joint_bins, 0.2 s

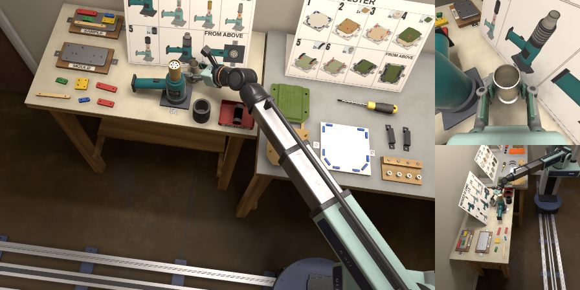R joints 54 89 146 146 35 -39 138, 665 -699 843, 74 -41 -53, -48 -88 0, 40. Torso joints 493. Base. Camera 566 11 1860, -2 -40 -92, -99 -12 7

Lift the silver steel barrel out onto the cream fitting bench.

128 128 128 128 128 128 128 155 128 128 128 128
